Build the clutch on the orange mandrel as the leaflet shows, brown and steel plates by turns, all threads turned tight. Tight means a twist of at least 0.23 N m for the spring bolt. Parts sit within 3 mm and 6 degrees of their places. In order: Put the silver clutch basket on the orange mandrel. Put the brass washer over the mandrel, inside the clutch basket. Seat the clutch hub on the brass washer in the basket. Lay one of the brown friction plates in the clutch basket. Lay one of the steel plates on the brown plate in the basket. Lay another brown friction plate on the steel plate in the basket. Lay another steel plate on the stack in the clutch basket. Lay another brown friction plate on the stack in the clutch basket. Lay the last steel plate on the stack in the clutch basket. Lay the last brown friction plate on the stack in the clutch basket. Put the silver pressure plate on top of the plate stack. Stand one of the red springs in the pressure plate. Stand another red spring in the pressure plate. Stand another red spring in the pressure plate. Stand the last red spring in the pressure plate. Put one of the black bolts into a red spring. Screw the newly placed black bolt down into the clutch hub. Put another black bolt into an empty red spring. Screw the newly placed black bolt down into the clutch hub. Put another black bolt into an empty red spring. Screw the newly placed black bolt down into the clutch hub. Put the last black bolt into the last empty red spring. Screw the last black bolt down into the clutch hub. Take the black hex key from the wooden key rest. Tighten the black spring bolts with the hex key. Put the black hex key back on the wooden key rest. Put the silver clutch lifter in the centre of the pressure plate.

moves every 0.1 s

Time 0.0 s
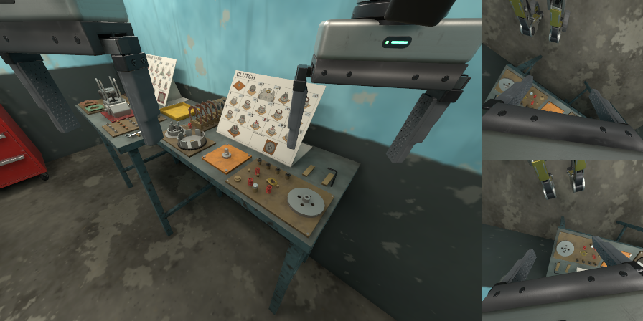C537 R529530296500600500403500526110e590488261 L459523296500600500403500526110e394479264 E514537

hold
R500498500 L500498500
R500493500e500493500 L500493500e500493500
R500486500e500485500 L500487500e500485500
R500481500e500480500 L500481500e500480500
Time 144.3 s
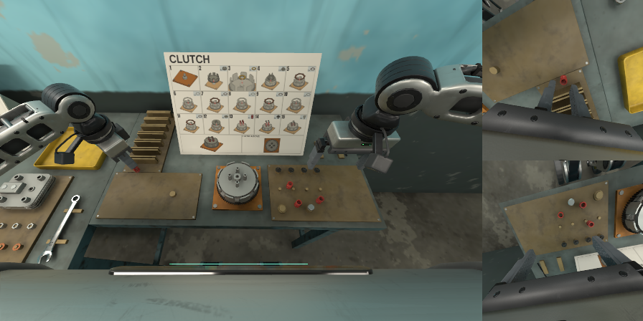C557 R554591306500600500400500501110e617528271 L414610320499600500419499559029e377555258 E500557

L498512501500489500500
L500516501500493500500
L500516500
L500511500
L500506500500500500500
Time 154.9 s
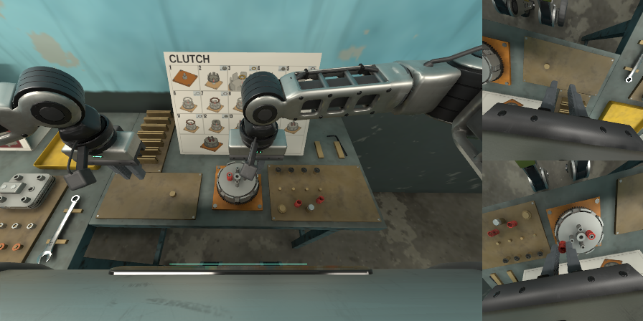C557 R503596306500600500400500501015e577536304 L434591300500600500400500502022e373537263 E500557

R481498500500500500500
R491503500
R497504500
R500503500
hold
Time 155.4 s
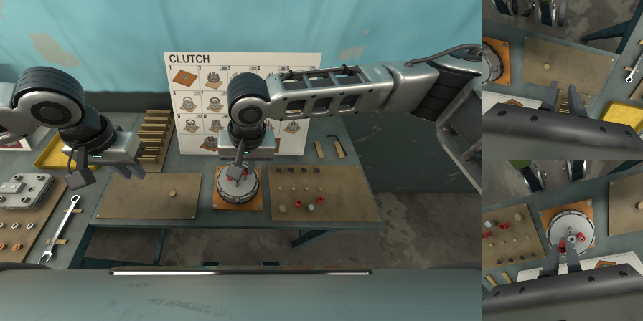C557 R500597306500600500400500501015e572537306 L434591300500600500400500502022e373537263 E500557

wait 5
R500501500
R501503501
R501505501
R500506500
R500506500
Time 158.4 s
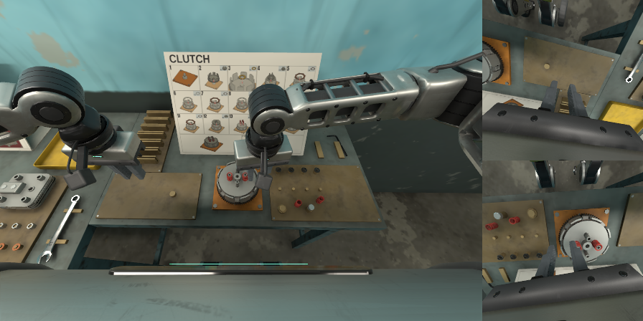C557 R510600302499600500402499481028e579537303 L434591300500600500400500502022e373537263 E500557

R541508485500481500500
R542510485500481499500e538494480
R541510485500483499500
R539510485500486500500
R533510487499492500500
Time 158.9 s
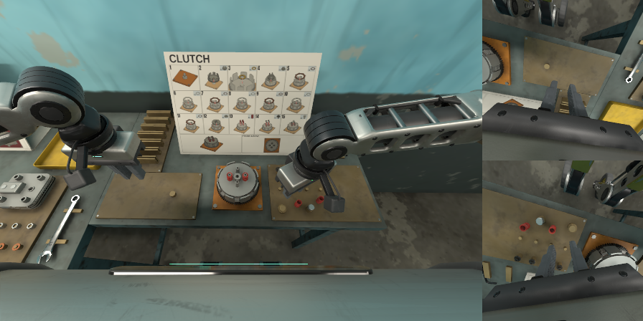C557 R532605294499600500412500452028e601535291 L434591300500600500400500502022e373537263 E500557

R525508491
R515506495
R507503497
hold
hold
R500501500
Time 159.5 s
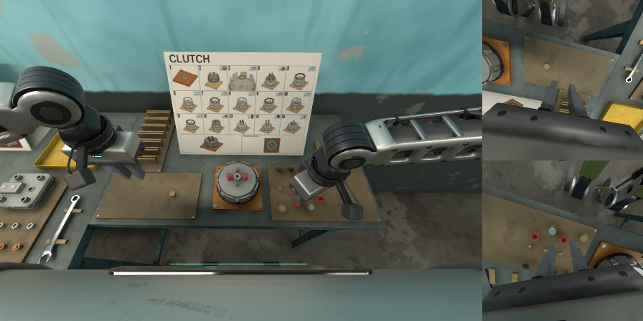C557 R537607292500600500412500452028e607535284 L434591300500600500400500502022e373537263 E500557

hold
hold
hold
R500502500
R499505500
R499510499
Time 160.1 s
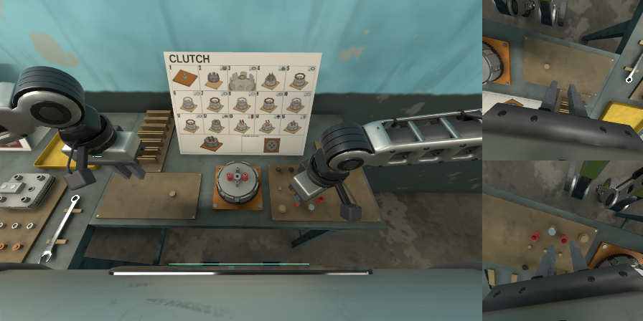C557 R537609292500600500412500452028e607536284 L434591300500600500400500502022e373537263 E500557

R499514499
R499516500
R500515500
R500511499
R500507500
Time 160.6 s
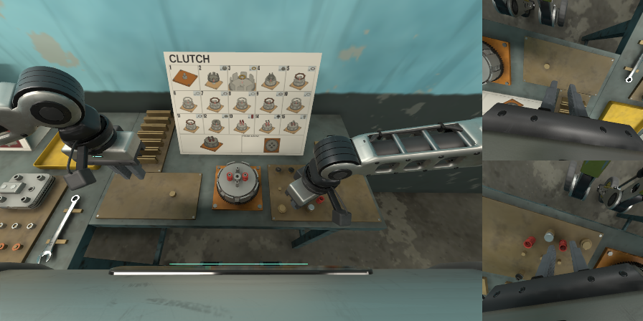C557 R537616291500600499412500452028e606540285 L434591300500600500400500502022e373537263 E500557

R500503500
hold
R500500500500500500472
hold
hold
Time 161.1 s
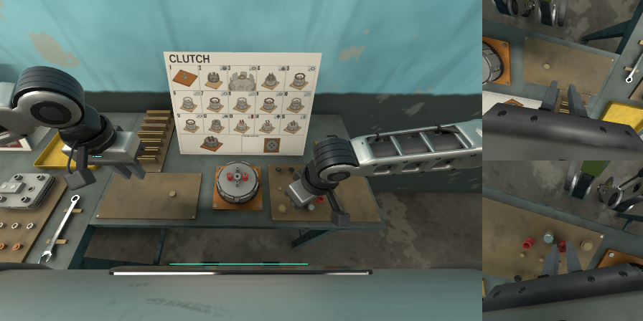C557 R537617291500600499412500452015e605541285 L434591300500600500400500502022e373537263 E500557

hold
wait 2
R500495500
R499490500
R493484501500505500500
R485479504500510500500
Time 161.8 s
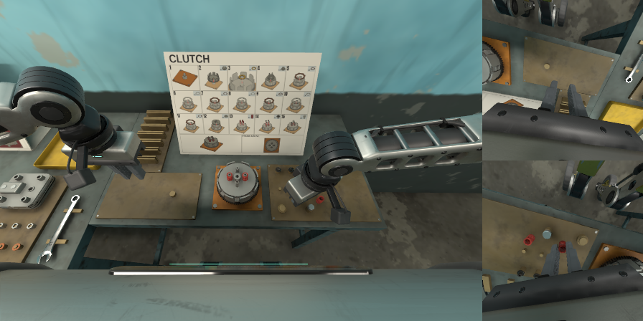C557 R535612292500600500410500456015e605539285 L434591300500600500400500502022e372537263 E500557

R474478506500512500500e477493522
R465480507500514500500
R460481509500515500500
R459481509500515500500
R458482509500515500500
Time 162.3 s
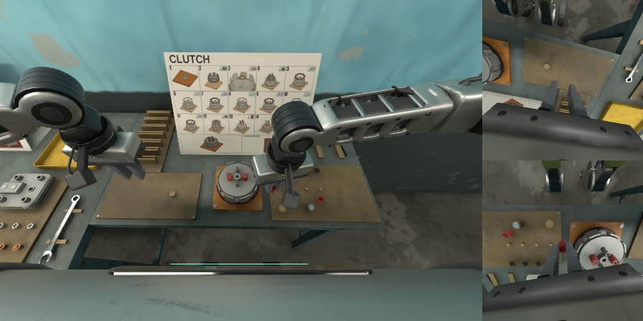C557 R515601296500600500402500482015e588538299 L434591300499600500400499502022e373537263 E500557

R458483508500514500500
R460485508500513500500
R463488509501511501500
R471495507501506501500
R481502505500502500500
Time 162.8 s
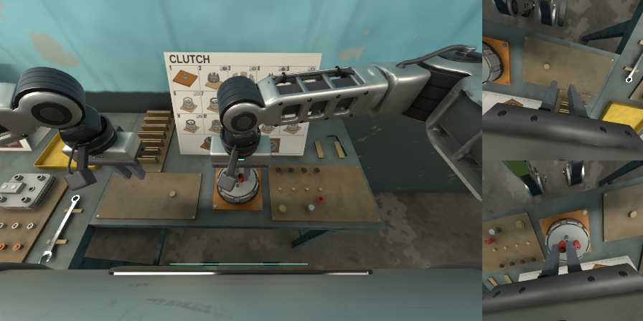C557 R496595300500600500400500501015e568538307 L434591300500600500400500502022e373537263 E500557

R491504503
R498504501
R501503500
hold
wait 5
R499501500
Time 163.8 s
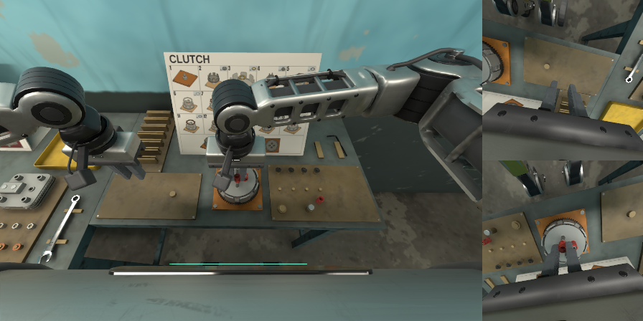C557 R495597301500600500400500501015e566539307 L434591300500600500400500502022e373537263 E500557

R499504500
R500506499e500500500
R500506499e500500500
R500505500e500501500
R500505500
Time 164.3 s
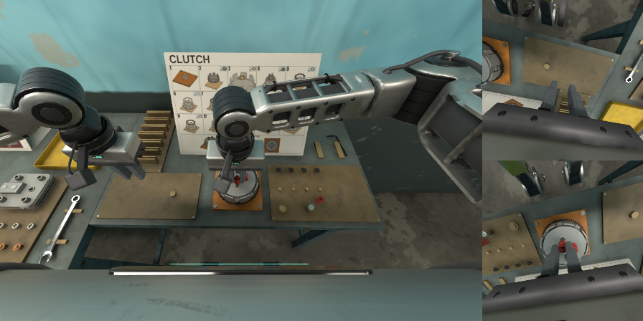C557 R494599301500600500400500501015e566539307 L434591299500600500400500502022e373537263 E500557

R500505500
R500506500
R500506500
R500505500
R500505500
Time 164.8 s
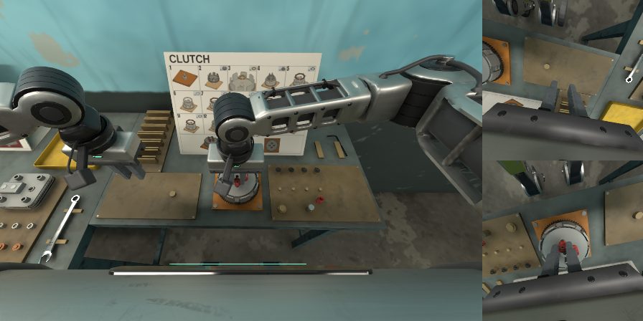C557 R494602301500600500400500501015e566541307 L434591300500600500400500502022e373537263 E500557

R500506500
R500505500
hold
hold
hold
R500500500500500500510
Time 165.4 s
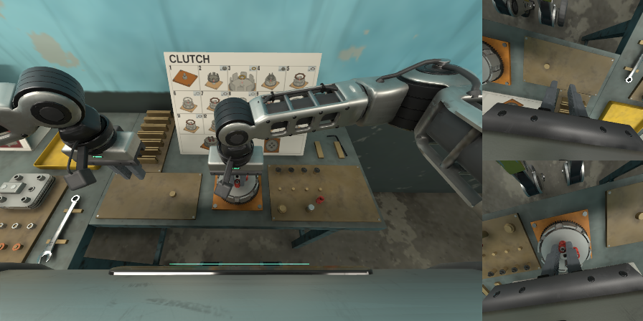C557 R494604301500600500400500501015e566542306 L434591300500600500400500502022e373537263 E500557

R500500500500500500507
hold
hold
R500497500
R501493500
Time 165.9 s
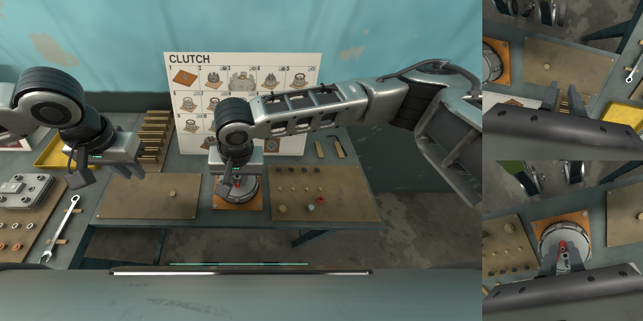C557 R494604301500600500400500501022e566541306 L434591300500600500400500502022e373537263 E500557

R507490499500500500507
R517488498
R530491496
R541498495
R547504495
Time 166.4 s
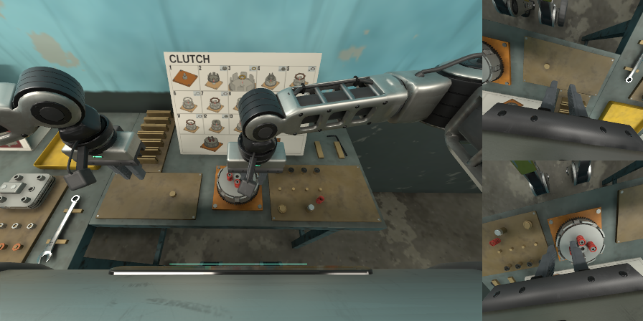C557 R507599299500600500400500501029e579539303 L434591300500600500400500502022e373537263 E500557

R550508494500500500500e549495477
R550509494
R550508494
R550509494
R549509494
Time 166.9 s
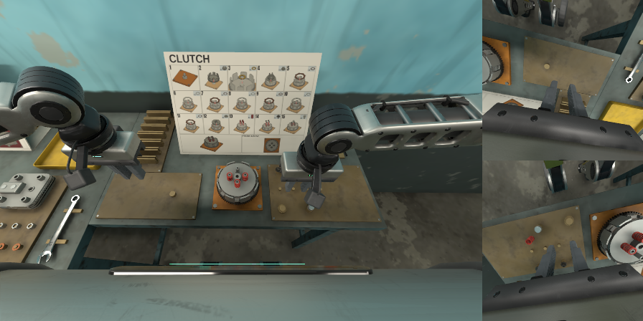C557 R534604296500600500400500501029e605536286 L434591300500600500400500502022e373537263 E500557

R544508495
R537507495
R526506497
R514504498
R506502499
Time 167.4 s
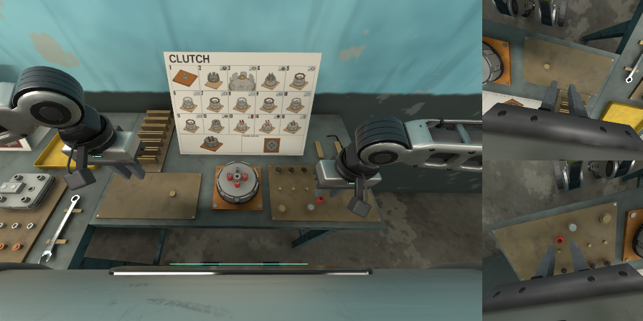C557 R551607294500600500400500501029e617534270 L434591300500600500400500502022e372537263 E500557

hold
R500500500500501500500
hold
hold
hold
R501502501
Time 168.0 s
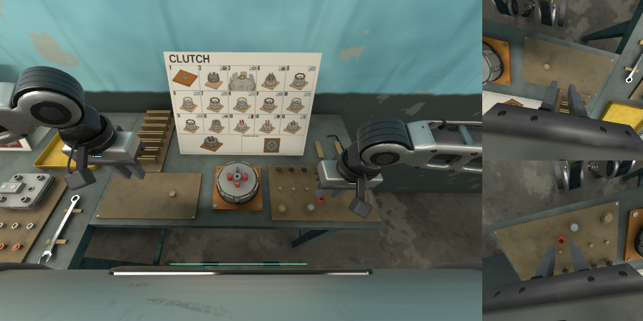C557 R552607293500600500400500502029e618534269 L434591300500600500400500502022e373537263 E500557

R501505501
R502511501
R502516501e497503503
R501517501
R500515500
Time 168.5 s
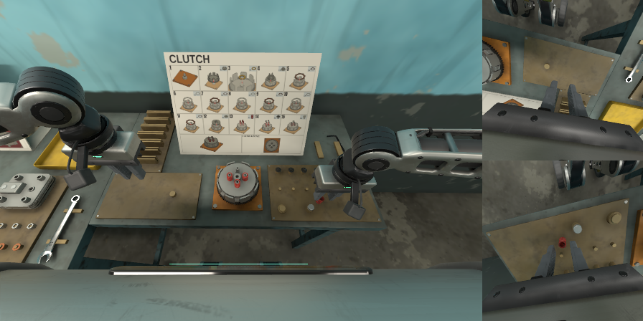C557 R553614294500600500400500502029e617536270 L434591300500600500400500502022e373537263 E500557

R500511500
R500506500
R500503500
hold
hold
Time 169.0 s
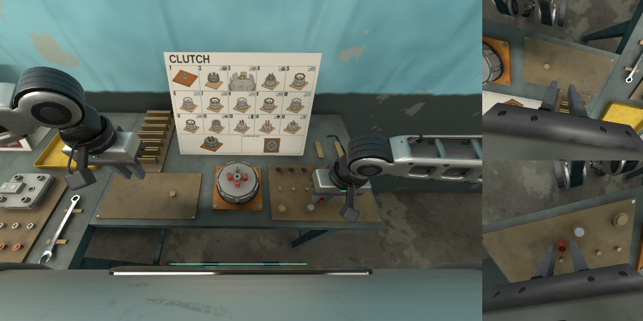C557 R553617294500600500400500502029e616538270 L434591300500600500400500502022e373537263 E500557

R500500500500500500471
hold
hold
hold
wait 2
R500495500
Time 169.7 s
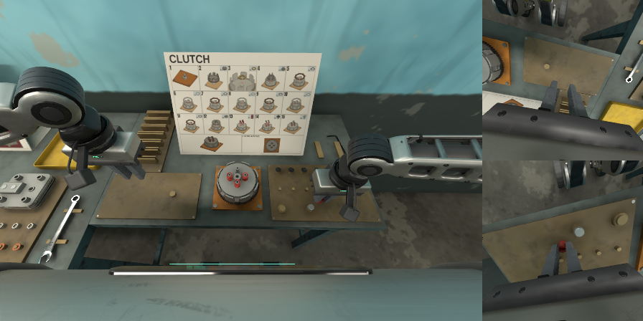C557 R553617294500600500400500502015e616538270 L434591300500600500400500502022e373537263 E500557

R498489500
R491484503
R482480506
R470481509
R460483512e471500539
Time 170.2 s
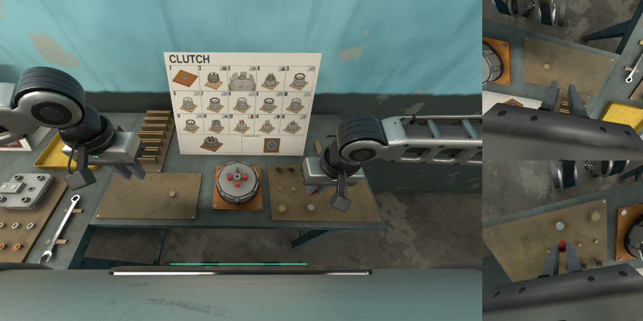C557 R543608297500600500400500502015e612537277 L434591300499600500400499502022e373537263 E500557

R456484513 Le500497501
R455485514
R454485514
R454485514
R454485514500499500500
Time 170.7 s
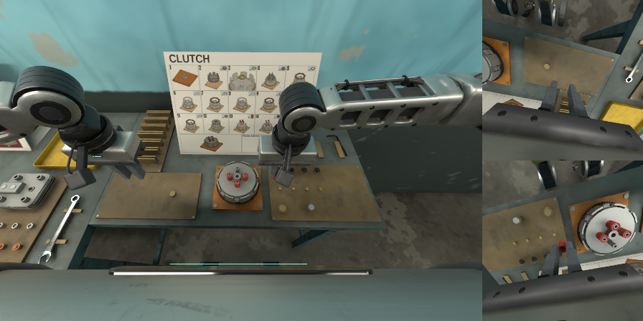C557 R518599305500600500400500502015e591536297 L434591300500600500400500502022e372536263 E500557

R454486513
R455488513e457495519
R458492512e461496514
R468498509e469498509
R478503505e478501505
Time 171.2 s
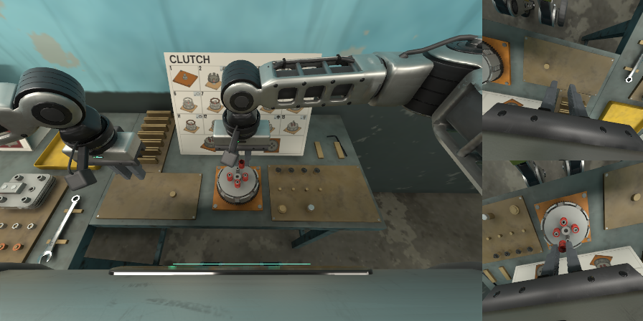C557 R496595311501600500400501501015e569535307 L434591299500600500400500502022e373536263 E500557

R489505503e490502502
R497504501e498503500
R500503500
hold
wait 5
R501501500
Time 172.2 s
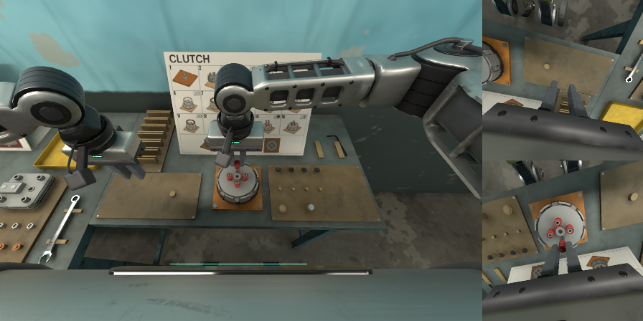C557 R494597311500600500400500501015e566536307 L434591300500600500400500502022e372536263 E500557

R501503500
R500505500
R500506500
R500505500
R500505500
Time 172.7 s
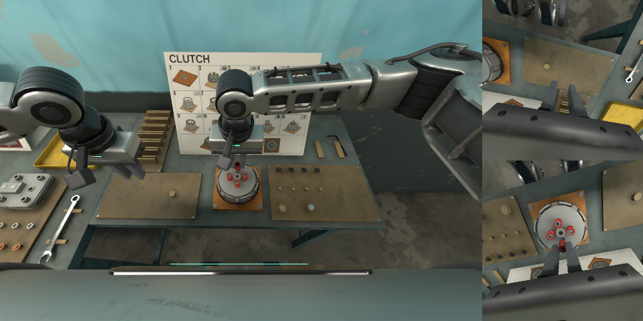C557 R495599311500600500400500501015e566537307 L434591300500600500400500502022e372536263 E500557

R500505500
R500506500
R500506500
R500506500
R500505500
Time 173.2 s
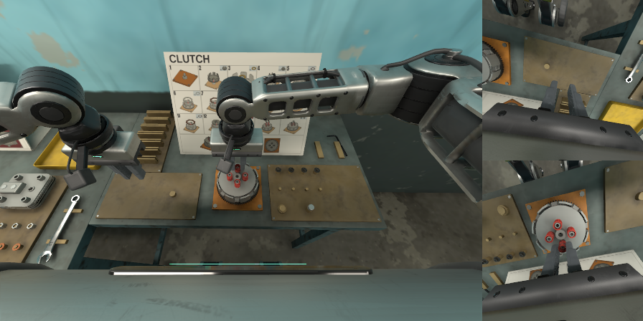C557 R495602311500600500400500501015e566539307 L434591300500600500400500502022e372536263 E500557

R500505500
R500504500
hold
hold
hold
R500500500500500500510
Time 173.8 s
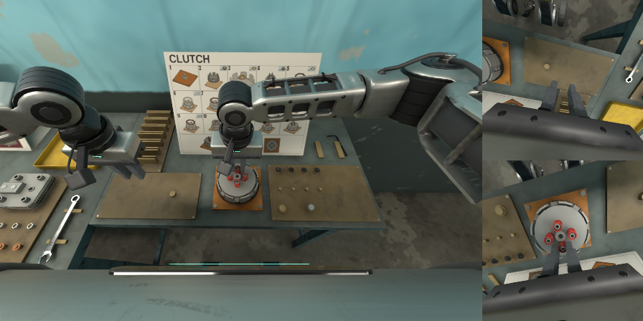C557 R495604311500600500400500501015e566540307 L434591300500600500400500502022e372536263 E500557

R500500500500500500507
hold
hold
R500498500
R501494500
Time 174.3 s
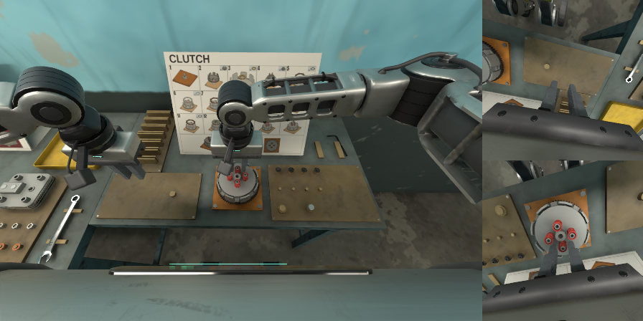C557 R495603311500600500400500501022e566540307 L434591300500600500400500502022e372536263 E500557

R506490501
R515488503
R526492506500500500503
R536500508
R542507509
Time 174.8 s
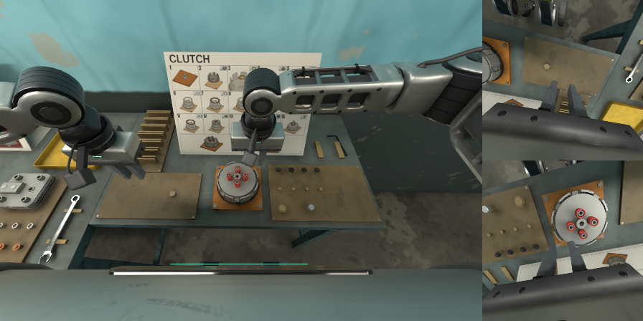C557 R508600314500600500400500501025e577537304 L434591300500600500400500502022e372536263 E500557

R543512509500501500500e536497485
R539513508e531498485
R532511507
R522509505
R512506503
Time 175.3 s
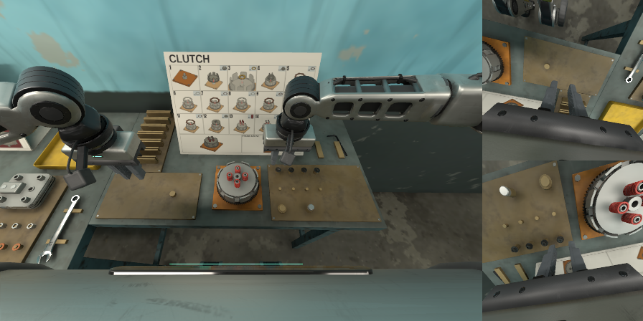C557 R525606318500600500400500502025e592537297 L434591300500600500400500502022e372536263 E500557

R505503501
hold
hold
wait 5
R500502500
R500506501
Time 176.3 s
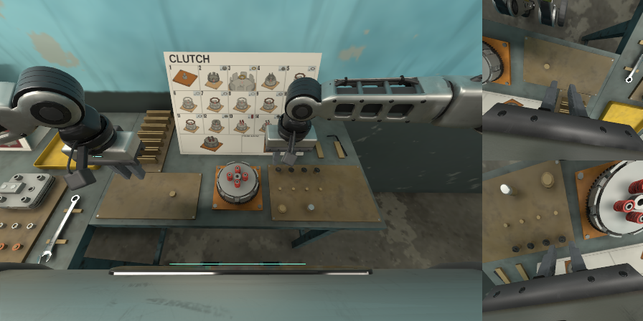C557 R526607318500600500400500502025e593538296 L434591300500600500400500502022e372536263 E500557

R500511501
R501515500
R501517500
R500516500
R500511500
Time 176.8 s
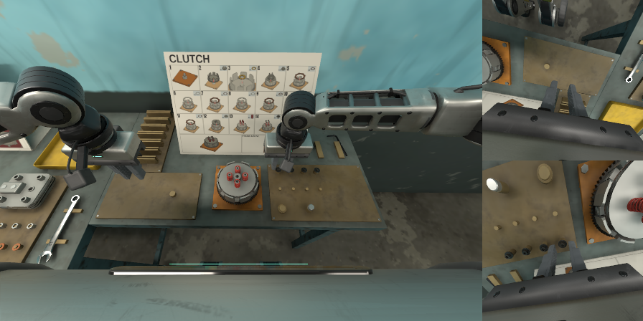C557 R526614318500600500400500502025e592541296 L434591300500600500400500502022e372536263 E500557

R500506500
R500503500
hold
hold
R500500500500500500475
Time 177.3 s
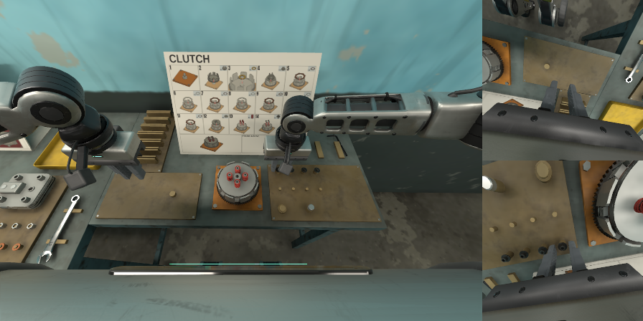C557 R526616318500600500400500502025e592542296 L434591300500600500400500502022e372536263 E500557

hold
hold
hold
hold
hold
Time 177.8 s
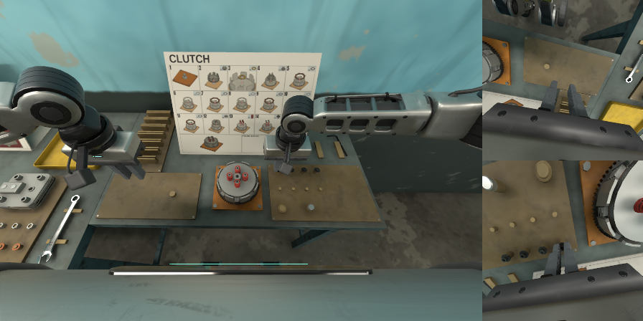C557 R526616318500600500400500502008e592542296 L434591300500600500400500502022e372536263 E500557

R500498500
R500495500500497500500
R500490500500482500500
R500486500500466500500
R500484500500454500500e501484503
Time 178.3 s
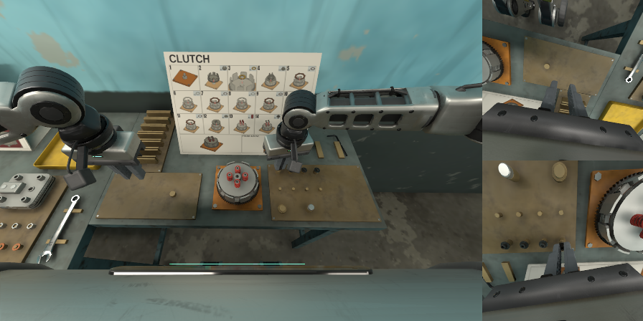C557 R526612318500600500403500475008e592540296 L434591300500600500400500502022e372536263 E500557

R498485500500448500500e499484504
R494486499500445500500e496487505
R489487496500444499500e492489507
R485487495500444499500e487490509
R481488494499445500500e484490510
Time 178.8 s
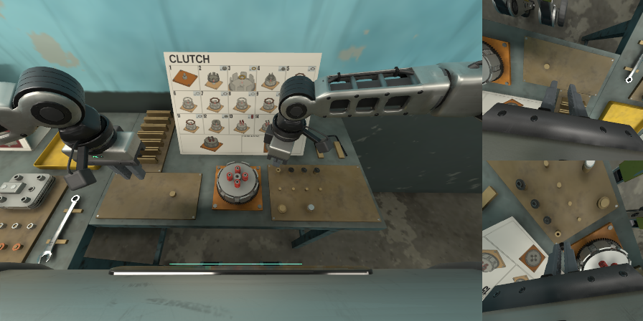C557 R522604317500600500472500404008e589533299 L434591299500600500400500502022e372536263 E500557

R479489493499445500500e483491510
R479489493500445500500e484491509
R479489493500444501500e484492508
R479489493500444501500e482491508
R479490493500445500500
